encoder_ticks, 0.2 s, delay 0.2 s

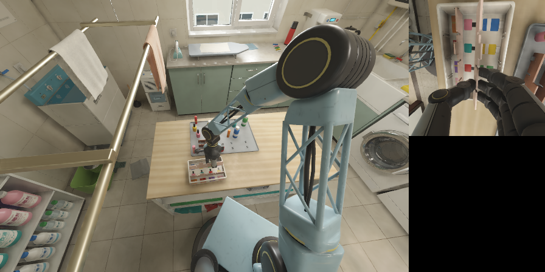R joints -30 38 26 123 -27 35 38, 361 394 76, -10 -11 -99, 77 62 -15, 0, tips 0 -12 175, 30 9 177, 0 9 177, -30 9 177. Torso joints 551. Base. Head 31 53. Camera 4 241 874, 51 31 -80, 51 -86 0
1702,2476,2346,3443,1741,2442,2476,0,0,-12,175,30,9,177,0,9,177,-30,9,177,551,0,0,2048,2400,2654

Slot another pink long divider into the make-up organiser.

1708,2484,2348,3441,1743,2431,2469,0,0,15,159,30,-5,171,0,-5,171,-30,-5,171,551,0,0,2048,2398,2654
